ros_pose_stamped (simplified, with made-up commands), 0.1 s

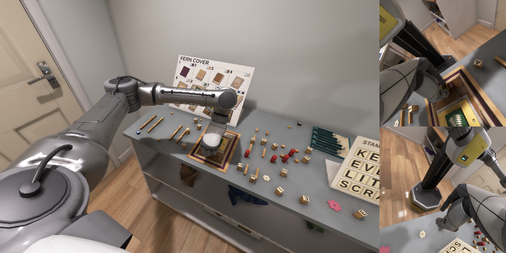R 495 -425 152, 0 0 -100, -70 71 0, 10, tips 16 32 134, 16 70 135, 7 47 81, -11 44 71. L 524 164 34, 15 0 -99, 99 2 15, 3, tips 16 -37 134, 17 -65 136, 7 -49 68, -11 -46 60. Base. Head 28 41. Camera 130 39 534, 66 36 -66, 48 -88 0
right_pose: {position: {x: 0.4947, y: -0.4247, z: 0.1522}, orientation: {x: -0.381, y: 0.925, z: 0.001, w: 0.000}}
right_gripper: {position: 0.0103}
right_thumb: {thumb_x: 0.0155, thumb_y: 0.0320, thumb_z: 0.1339}
right_index: {index_x: 0.0163, index_y: 0.0698, index_z: 0.1353}
right_middle: {middle_x: 0.0070, middle_y: 0.0472, middle_z: 0.0805}
right_ring: {ring_x: -0.0107, ring_y: 0.0437, ring_z: 0.0709}
left_pose: {position: {x: 0.5241, y: 0.1645, z: 0.0339}, orientation: {x: 0.698, y: 0.712, z: 0.053, w: 0.056}}
left_gripper: {position: 0.0029}
left_thumb: {thumb_x: 0.0164, thumb_y: -0.0375, thumb_z: 0.1338}
left_index: {index_x: 0.0168, index_y: -0.0646, index_z: 0.1357}
left_middle: {middle_x: 0.0072, middle_y: -0.0485, middle_z: 0.0676}
left_ring: {ring_x: -0.0108, ring_y: -0.0463, ring_z: 0.0604}
base: {forward: 0.0000, left: 0.0000, turn_left: 0.000}
head: {pan: 0.495, tilt: 0.722}

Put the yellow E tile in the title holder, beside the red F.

right_pose: {position: {x: 0.4945, y: -0.4250, z: 0.1521}, orientation: {x: -0.381, y: 0.925, z: 0.000, w: 0.000}}
right_gripper: {position: 0.0102}
right_thumb: {thumb_x: 0.0157, thumb_y: 0.0318, thumb_z: 0.1339}
right_index: {index_x: 0.0167, index_y: 0.0690, index_z: 0.1353}
right_middle: {middle_x: 0.0068, middle_y: 0.0464, middle_z: 0.0802}
right_ring: {ring_x: -0.0106, ring_y: 0.0437, ring_z: 0.0710}
left_pose: {position: {x: 0.5241, y: 0.1641, z: 0.0308}, orientation: {x: 0.698, y: 0.712, z: 0.053, w: 0.057}}
left_gripper: {position: 0.0000}
left_thumb: {thumb_x: 0.0174, thumb_y: -0.0493, thumb_z: 0.1309}
left_index: {index_x: 0.0186, index_y: -0.0529, index_z: 0.1319}
left_middle: {middle_x: 0.0071, middle_y: -0.0481, middle_z: 0.0678}
left_ring: {ring_x: -0.0108, ring_y: -0.0460, ring_z: 0.0603}
